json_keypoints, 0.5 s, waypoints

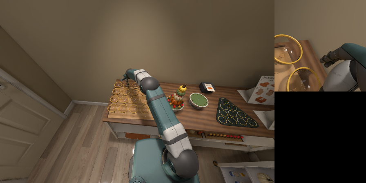R 720 368 150, 0 0 -100, 88 47 0, 96, tips 15 -10 124, 21 104 125, 4 104 125. Base. Camera 16 181 857, 63 6 -77, 10 -100 0
{"arm": {"points": [719.9, 368.1, 269.9, 668.8, 340.4, 150.0, 771.1, 395.1, 149.9], "thumb": [14.9, -10.3, 123.6], "index": [21.1, 103.8, 124.9], "middle": [4.1, 104.2, 125.5]}, "base": [0.0, 0.0, 0.000]}

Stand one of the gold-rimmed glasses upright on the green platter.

{"arm": {"points": [720.3, 366.5, 229.2, 669.1, 338.7, 109.3, 771.4, 393.3, 109.1], "thumb": [15.1, -9.9, 123.3], "index": [21.1, 104.4, 124.7], "middle": [4.0, 104.7, 125.3]}}
